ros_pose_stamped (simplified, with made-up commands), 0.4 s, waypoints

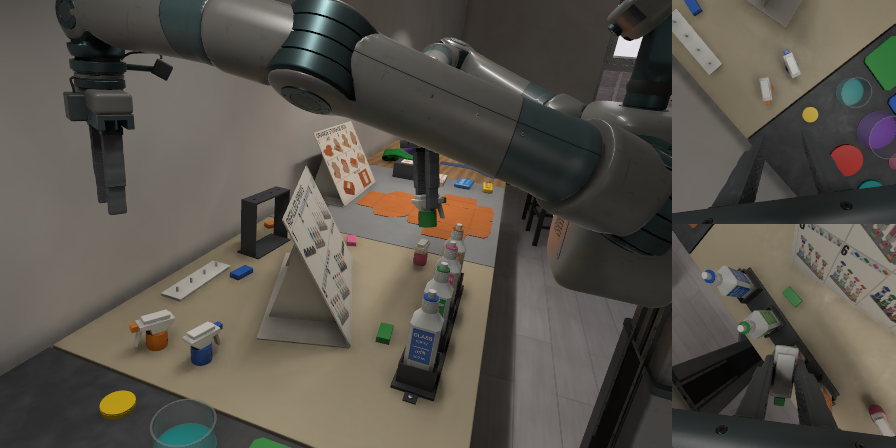R 380 -61 274, -21 17 -96, 68 -69 -27, 27. L 791 380 319, 0 0 -100, -87 50 0, 49. Base. Camera 252 879 563, 31 -88 -36, -93 -36 9
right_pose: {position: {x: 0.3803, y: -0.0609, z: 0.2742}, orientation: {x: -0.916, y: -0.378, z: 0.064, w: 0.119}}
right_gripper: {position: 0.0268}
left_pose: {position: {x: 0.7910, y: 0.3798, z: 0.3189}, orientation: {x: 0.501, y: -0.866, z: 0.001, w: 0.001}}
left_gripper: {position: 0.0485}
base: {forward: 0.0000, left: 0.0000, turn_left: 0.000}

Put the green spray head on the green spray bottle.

right_pose: {position: {x: 0.3342, y: 0.0351, z: 0.2652}, orientation: {x: -0.733, y: -0.657, z: 0.127, w: 0.120}}
right_gripper: {position: 0.0168}
left_pose: {position: {x: 0.7908, y: 0.3813, z: 0.3186}, orientation: {x: 0.501, y: -0.866, z: 0.002, w: 0.001}}
base: {forward: -0.0001, left: 0.0000, turn_left: 0.000}
